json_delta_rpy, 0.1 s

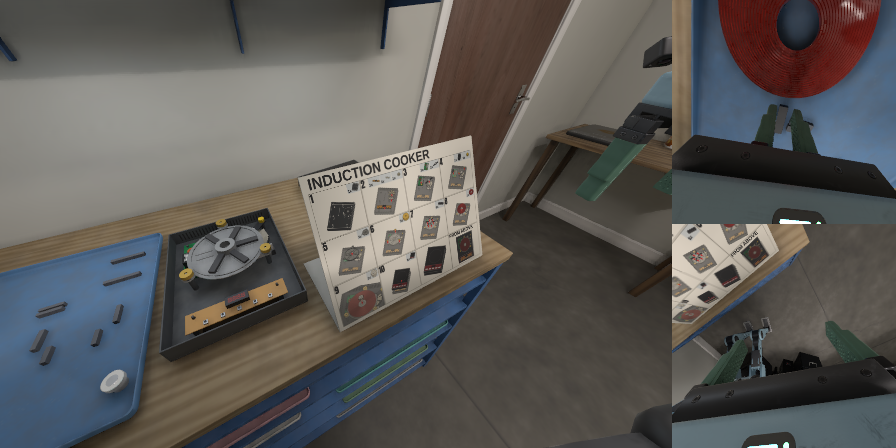R 402 -420 1155, 0 0 -100, 0 -100 0, 110. L 342 582 902, -1 1 -100, 89 45 0, 21. Base. Camera 203 -11 1305, 75 -10 -65, -13 -99 0

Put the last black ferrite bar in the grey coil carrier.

{"left": {"position": {"x": -0.1, "y": 0.0, "z": -6.1}}}
